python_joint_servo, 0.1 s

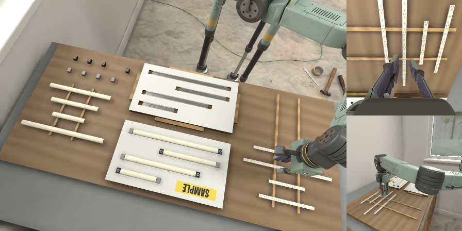R joints -68 102 86 88 79 94 65, 738 218 72, 0 0 -100, 100 8 0, 26. Torso joints 590. Base. Camera 947 -102 737, -36 -9 -93, -30 95 3
arm.servo_j([-1.187, 1.775, 1.502, 1.537, 1.370, 1.643, 1.126])
arm.gripper.move(0.026)
torso.move(0.590)
base.move(0.000, 0.000, 0.000)

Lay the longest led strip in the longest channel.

arm.servo_j([-1.216, 1.749, 1.525, 1.506, 1.398, 1.625, 1.192])
